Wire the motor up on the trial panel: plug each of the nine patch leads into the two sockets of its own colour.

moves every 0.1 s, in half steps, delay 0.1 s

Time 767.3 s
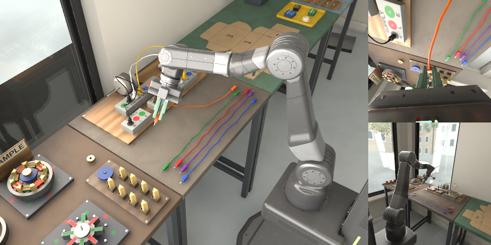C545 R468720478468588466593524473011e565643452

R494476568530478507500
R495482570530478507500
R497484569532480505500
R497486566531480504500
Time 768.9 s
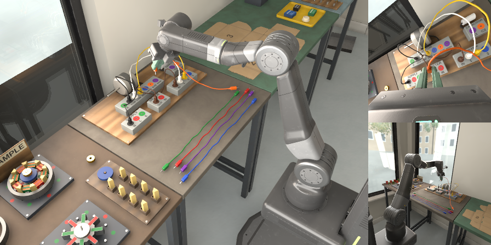C545 R464708535456586526578522559011e561647461

R500496562532480505500
R495518558529480505500
R492544550529480505500
R487568535524484504500
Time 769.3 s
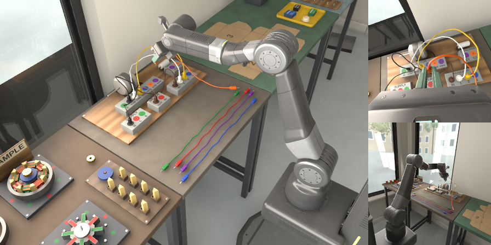C545 R463712548449577537567509574011e560648465

R485580521517488504500
R484586513514490503500
R485584510511492502500
R482572512508494502500
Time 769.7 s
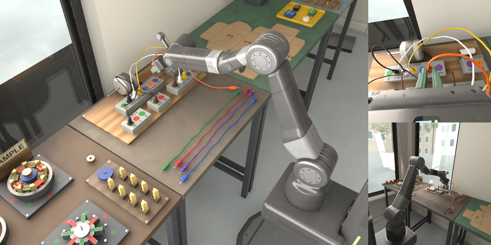C545 R459730552444572541561502580011e554653469

R478560514506496501500
R478540514
R482520512503500501500
R490504507
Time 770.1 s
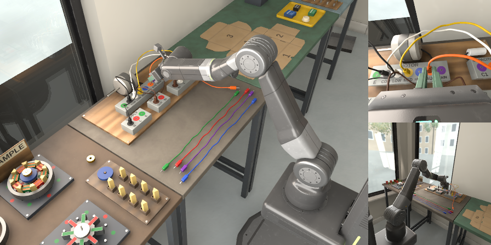C545 R454740555443571542559500581011e548658473

hold
hold
hold
R503500501498500501500
R503502501
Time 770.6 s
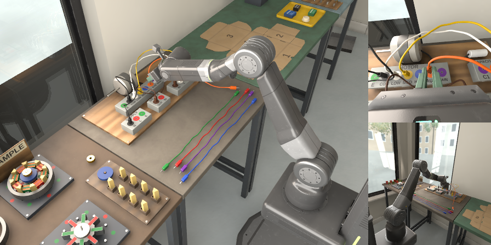C545 R454740555443570542559499581011e547658473

R503512501
R502518499
R502514499
hold
